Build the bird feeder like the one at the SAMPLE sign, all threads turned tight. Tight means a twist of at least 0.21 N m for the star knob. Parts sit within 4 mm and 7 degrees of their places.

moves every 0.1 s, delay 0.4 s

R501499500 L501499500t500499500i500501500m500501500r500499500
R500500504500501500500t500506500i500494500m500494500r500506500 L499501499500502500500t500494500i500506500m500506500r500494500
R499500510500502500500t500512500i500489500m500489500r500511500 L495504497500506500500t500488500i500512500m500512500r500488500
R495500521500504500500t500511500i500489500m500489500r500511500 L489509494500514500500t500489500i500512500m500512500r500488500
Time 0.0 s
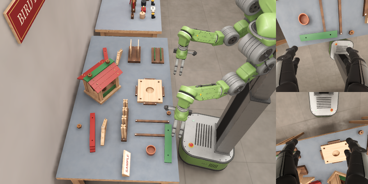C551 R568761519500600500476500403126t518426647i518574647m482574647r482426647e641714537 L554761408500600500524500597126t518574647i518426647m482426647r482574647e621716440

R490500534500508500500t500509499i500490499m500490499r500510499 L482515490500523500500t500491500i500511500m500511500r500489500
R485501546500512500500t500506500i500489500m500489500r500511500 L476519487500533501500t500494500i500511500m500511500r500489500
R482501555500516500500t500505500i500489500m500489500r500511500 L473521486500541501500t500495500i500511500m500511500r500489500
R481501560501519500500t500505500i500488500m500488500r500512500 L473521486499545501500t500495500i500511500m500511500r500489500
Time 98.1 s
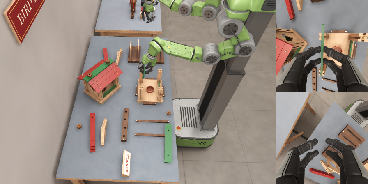C551 R519760647500600500559500419019t518482646i518518646m482518646r482482646e584707606 L508764508473595515596528497000t519508645i518492646m482493646r482508646e601710489

Le500517500
Le500516500
hold
hold
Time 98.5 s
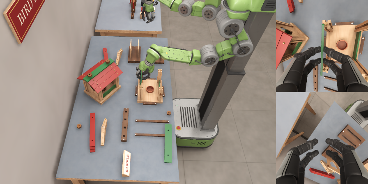C551 R519760647500600500559500419019t518482646i518518646m482518646r482482646e584707606 L505769501472595515596529496000t519508645i518492646m482493646r482508646e600712489

hold
hold
hold
hold
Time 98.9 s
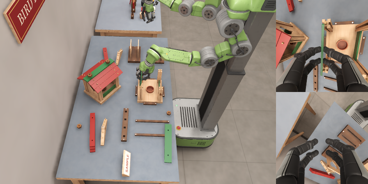C551 R519760647500600500559500419019t518482646i518518646m482518646r482482646e584707606 L505769501472595515596529496000t519508645i518492646m482493646r482508646e600715489

Le501504500
L502500500500500501500
L503501500500499502500
L503502500
L503502500500500501500
L503502500500500502500i500526486
hold
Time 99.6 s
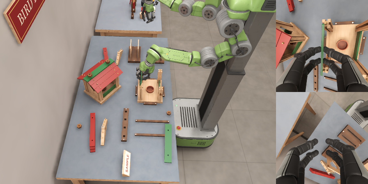C551 R519760647500600500559500419019t518482646i518518646m482518646r482482646e584707606 L505769501471595515595530496000t519508645i518492646m482493646r482508646e600716489

L503501500
L504502499
L504502499
L503501499
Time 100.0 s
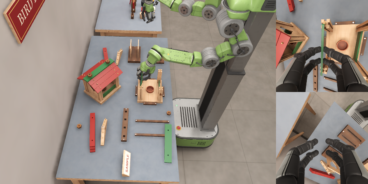C551 R519760647500600500559500419019t518482646i518518646m482518646r482482646e584707606 L506770501469594515595532497000t519508645i518492646m482493646r482508646e602717489

L503501499
L503501499
L501501500500500498500
L499501500500500495500
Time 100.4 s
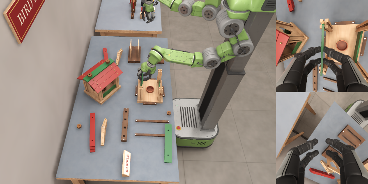C551 R519760647500600500559500419019t518482646i518518646m482518646r482482646e584707606 L507771501468594515595532497000t519508645i518493646m482493646r482508646e604717489

L498500499500500493500
L498500499500500493500
L498500500499500494500
L499500500500500494500
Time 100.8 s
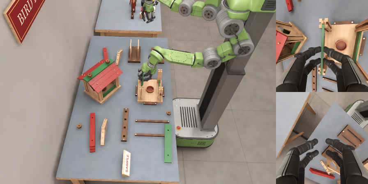C551 R519760647500600500559500419019t518482646i518518646m482518646r482482646e584707606 L507772501470594515595531497000t519508645i518493646m482493646r482508646e604717489

L500500499500500494500
L500500499500500495500
L499501500500500496500
L499502499500500496500
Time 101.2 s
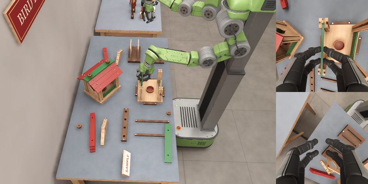C551 R519760647500600500559500419019t518482646i518518646m482518646r482482646e584707606 L506773501479597514598522497000t519508645i518493646m482493646r482508646e597715489

hold
hold
hold
hold
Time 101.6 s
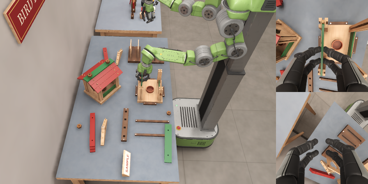C551 R519760647500600500559500419019t518482646i518518646m482518646r482482646e584707606 L506773501487598514599514497000t519508645i518493646m482493646r482508646e591714489

L501499500
hold
L501500500
hold
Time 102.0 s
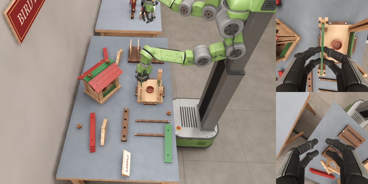C551 R519760647500600500559500419019t518482646i518518646m482518646r482482646e584707606 L506773501489598514599512497000t519508645i518493646m482493646r482508646e590713489

hold
hold
L501501500500500499500
L500503500500499497500
L499509500500499496500
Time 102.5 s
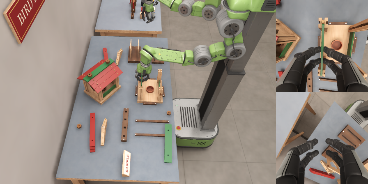C551 R519760647500600500559500419019t518482646i518518646m482518646r482482646e584707606 L506774502489598514599512497000t519508645i518493646m482493646r482508646e590713489

L499517499500500496500
L500526499500500497500t499482490
L500533499500500498500
L501536499
L501535499500500500500
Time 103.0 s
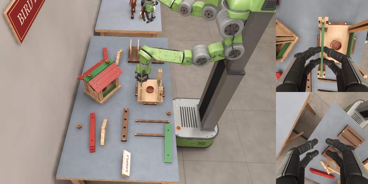C551 R519760647500600500559500419019t518482646i518518646m482518646r482482646e584707606 L505776502493599514600508498000t519508645i518493646m482492646r482508646e587713489

L501531499
L501524500
L501516500
L501508500
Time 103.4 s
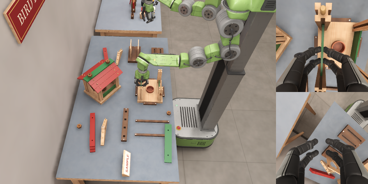C551 R519760647500600500559500419019t518482646i518518646m482518646r482482646e584707606 L505789502497599514600504498000t518508645i518493646m482492646r482508646e584717490

L501503499
hold
hold
hold
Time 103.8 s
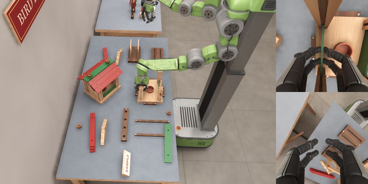C551 R519760647500600500559500419019t518482646i518518646m482518646r482482646e584707606 L505801502497599513600503498000t518508645i518493646m482492646r482508646e582720490

Lt500486493i500520490m500521489r500479490
Lt500495498i500507497m500508497r500492497
Lt500501500i500499500m500499500r500501500
Lt500501500i500499500m500499500r500501500
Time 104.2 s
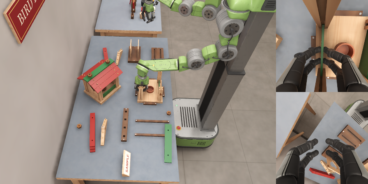C551 R519760648500600500559500419019t518482646i518518646m482518646r482482646e584707606 L505801502496599513600504498000t518508645i518493646m482492646r482508646e582720490

Lt500502500i500499500m500499500r500501500
Lt500502500i500498500m500498500r500502500
Lt500506500i500493500m500493500r500506500
Lt500507500i500492500m500492500r500508500
Lt500505500i500494500m500494500r500506500
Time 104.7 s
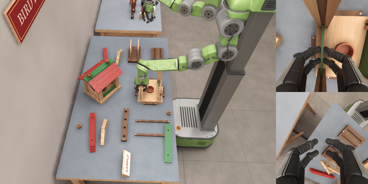C551 R519760647500600500559500419019t518482646i518518646m482518646r482482646e584707606 L505801502496599513600504498003t518510646i518491646m482490646r482510646e582720490

hold
R500499497500499500500 L501496500
R499500493500498500500 L501491500
R496501484500494500500 L501484499
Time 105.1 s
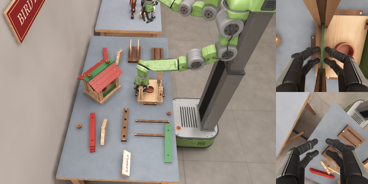C551 R519760647500600500559500419019t518482646i518518646m482518646r482482646e584707606 L505802502497599513600504498014t518516646i518485646m482485646r482515646e582720490

R491503472500488500500 L501475499
R487504461500481500500 L501469499
R484505452500474500500 L501466499
R482507447500470500500 L501465499
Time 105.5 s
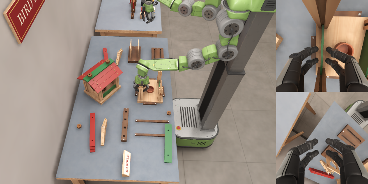C551 R519760646500600500560500420019t518482646i518518646m482518646r482482646e584708606 L505800502497599513600504498019t518518646i518483646m482482647r482518646e583720490

R481508446500468501500 L502464498e500490500
R481510447499468501500 L503462494500499499500e500490499
R483513451499472500500 L505463487500498499500
R486516459500479500500 L508466475500495499500
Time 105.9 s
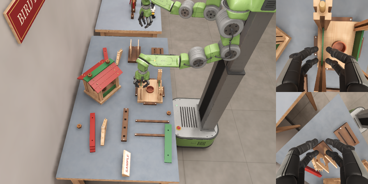C551 R513762631500600500580500440019t518482646i518518646m482518646r482482646e583708600 L505787502496599513600504498019t518518646i518483646m482482647r482518646e584716490

R490518471500486501500 L513473461499492499500
R495517482499492501500e497504497 L516480450498489499500e509499490
R499514492499496501500 L518488443498486499500e509502490
R500508498 L519494440497483498500e507500490
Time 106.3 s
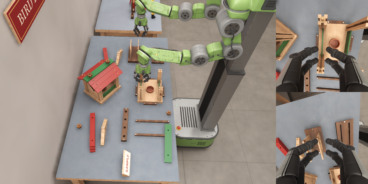C551 R504767608501600500598499482019t518482646i518518646m482518646r482482646e580709594 L506771499496599513600504499019t518518646i518482646m482482647r482518646e586711489

L520498439497482498500e504499490
L519500439497481498500e502499489
L519500439497480498500e499499487
L519500438497480498500e496499485
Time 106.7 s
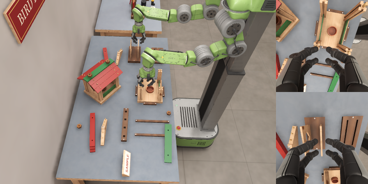C551 R501775599501600500600499497019t518482646i518518646m482518646r482482646e578711591 L512762478495599511599503515019t518518646i518482646m482482647r482518646e591710485

L519500438497481497500e493499482
Re499499500 L519500438497482497500e491499479
L519501438497483498500e491496477
L518501442497485498500
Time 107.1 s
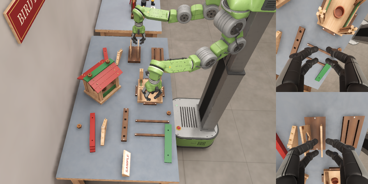C551 R501775599500600500600500497019t518482646i518518646m482518646r482482646e578711591 L520762451495600506591502542019t518518646i518482646m482482647r482518646e592709480

L516501450498488498500
L513501462498492499500
L508501476498496500500
L504501488499498500500
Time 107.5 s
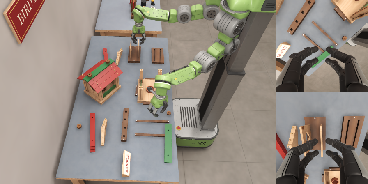C551 R501775599500600500600500497019t518482646i518518646m482518646r482482646e578711591 L527762424498600502576500565019t518518646i518482646m482482647r482518646e589708471

L502500496
hold
L501499501499500500500
hold
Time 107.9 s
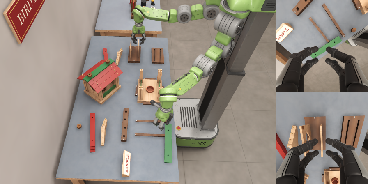C551 R501775599500600500600500497019t518482646i518518646m482518646r482482646e578711591 L532763407499600501567500574019t518518646i518482646m482482647r482518646e586706463

hold
hold
L501499501
R502500500
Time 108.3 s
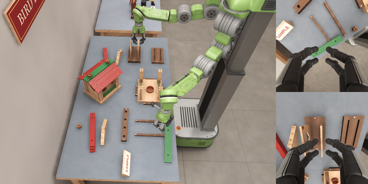C551 R501775599500600500600500497019t518482646i518518646m482518646r482482646e578711591 L533763406500600500567500575019t518518646i518482646m482482647r482518646e586706462

hold
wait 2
R501501501
R501504502
R501508503
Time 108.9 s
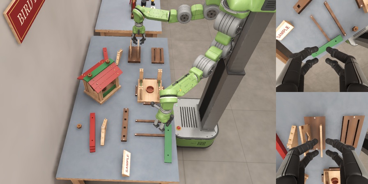C551 R501776599500600500600500497019t518482646i518518646m482518646r482482646e578711591 L533763406500600500567500575019t518518646i518482646m482482647r482518646e586706462

R501512503
R501514502
R501513501
R501510501
R501505501
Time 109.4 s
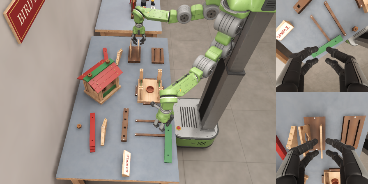C551 R501778599500600500600500497019t518482646i518518646m482518646r482482646e578711591 L533763406500600500567500575019t518518646i518482646m482482647r482518646e586706462

R501502500
R501500500
hold
hold
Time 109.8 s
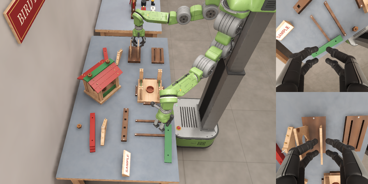C551 R501783600500600500600500497019t518482646i518518646m482518646r482482646e577713591 L532763406500600500567500575019t518518646i518482646m482482647r482518646e586706462

Rt500502500i500498500m500498500r500502500
Rt500504500i500496500m500495500r500504500
Rr500504500
Rt500504500i500496500m500495500r500504500
Rt500504500i500496500m500495500r500504500
Rt500504500i500496500m500495500r500504500
